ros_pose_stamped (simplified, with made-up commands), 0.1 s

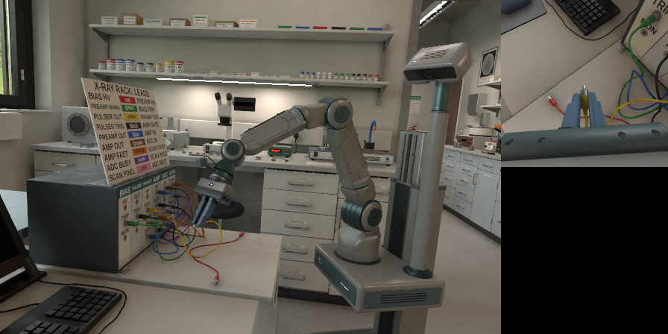R 643 147 138, 44 34 -83, 60 -80 -1, 11. Base. Camera 711 1079 439, -21 -97 -15, -98 21 6
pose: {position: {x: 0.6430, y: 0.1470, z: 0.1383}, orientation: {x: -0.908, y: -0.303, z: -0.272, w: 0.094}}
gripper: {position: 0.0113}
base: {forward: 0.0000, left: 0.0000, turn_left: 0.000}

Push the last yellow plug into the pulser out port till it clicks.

pose: {position: {x: 0.6782, y: 0.1273, z: 0.1599}, orientation: {x: -0.938, y: -0.168, z: -0.299, w: 0.054}}
gripper: {position: 0.0004}
